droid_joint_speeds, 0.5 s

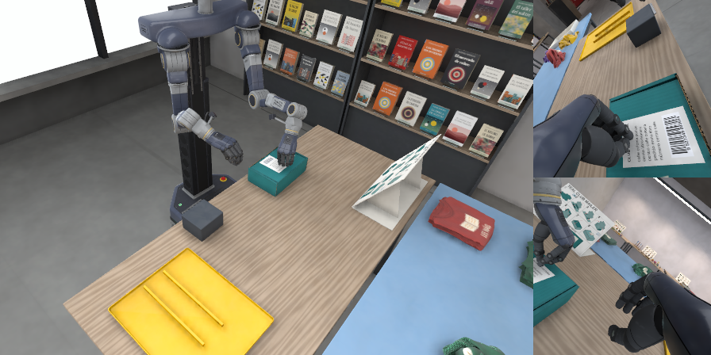R joints 26 8 1 113 41 -74 -40, 499 -253 201, 40 14 -91, 85 30 42, 26, tips 15 26 125, 21 67 125, 4 67 125, -13 68 121, -27 70 109. L joints -20 40 7 63 24 -80 -51, 564 -26 105, 0 1 -100, -42 91 1, 0, tips 13 -43 122, 23 -50 126, 3 -50 126, -13 -51 121, -27 -53 110. Torso joints 649. Base. Camera 1303 -1011 1088, -48 58 -66, 73 68 7

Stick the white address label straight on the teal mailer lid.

[0.00, 0.01, 0.00, -0.01, 0.00, 0.00, 0.00, 0.73, 0.000, 0.000, 0.000, 0.000, 0.000, 0.000, 0.000, 0.000, 0.000, 0.000, 0.000, 0.000, 0.000, 0.000, 0.000, 0.01, 0.00, 0.00, -0.09, 0.01, 0.08, -0.05, 0.99, 0.000, 0.000, 0.000, 0.001, 0.002, -0.001, 0.002, 0.000, -0.002, 0.000, 0.000, 0.000, 0.000, 0.000, 0.000, 0.000, 0.000, 0.000, 0.000]
